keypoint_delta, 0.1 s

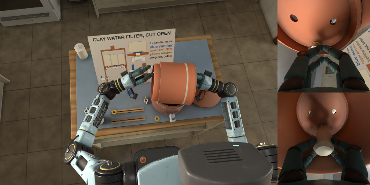R 187 844 368, -94 -21 26, 1 -80 -59, 33, tips 19 -25 130, 19 25 130, -19 24 130, -19 -24 130. L 45 856 392, 89 -28 35, 2 81 59, 0, tips 19 4 130, 19 -6 131, -19 -4 131, -19 5 131. Base. Camera 1941, 0 95 32, 100 0 0

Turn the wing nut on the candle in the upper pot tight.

R500500500500488491500511509t499522492i504467484m504467485r504533484 L503481521499502501499502501t500496498i500508495m500507496r500494496 B500500500
